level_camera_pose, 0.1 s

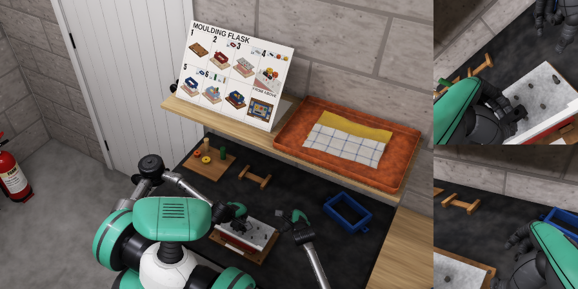R 195 1303 883, -41 86 30, 54 -3 84, 32, tips 15 14 124, 15 79 126, 6 44 74, -10 40 66, -21 39 60. L 28 1305 883, 1 100 -1, -53 0 -85, 11, tips 16 -31 125, 21 -57 125, 4 -57 125, -12 -55 122, -27 -55 109. Base. Camera 2186, -3 70 71, 100 4 0
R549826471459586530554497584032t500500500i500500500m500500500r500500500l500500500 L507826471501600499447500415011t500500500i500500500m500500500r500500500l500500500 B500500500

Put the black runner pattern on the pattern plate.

Rr500500499 L507827471500600499444500417000t498483495i499510496m500503499r501502499
